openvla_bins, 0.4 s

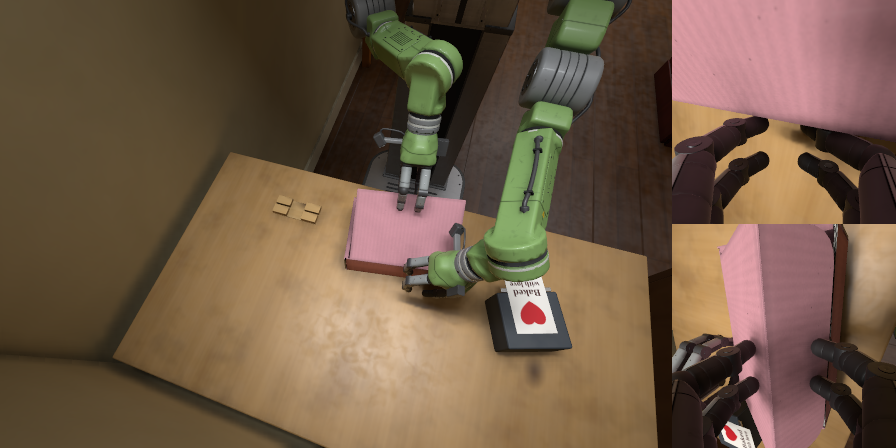R 159 -57 707, -3 81 58, 19 -57 80, 46, tips 18 -31 147, 18 31 147, -18 31 147, -18 -31 147. L 178 125 700, -34 34 87, 92 29 25, 26, tips 18 21 146, 18 -21 147, -18 -21 147, -18 21 146. Base. Camera 1561, -6 -43 -90

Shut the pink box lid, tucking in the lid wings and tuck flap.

129 131 133 91 123 133 93 128 128 128 128 128 128 128 128 128 128 128 128 128 128 128 128 128 128 53 128 128 128 128 128 128 128 128 128 128 128 128 128 128 128
